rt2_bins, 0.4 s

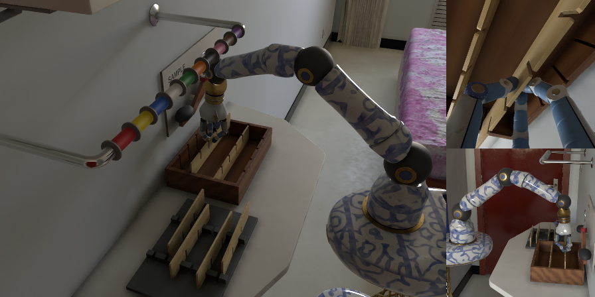R 598 -262 101, 10 -3 -99, 96 -25 10, 0, tips 0 -11 146, 4 4 145, -6 4 145. Base. Camera 413 858 873, 10 -81 -58, -99 -12 -1

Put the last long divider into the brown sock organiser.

0 128 128 105 127 126 128 198 128 128 128 128 128 128 128 128 128 128 128 128
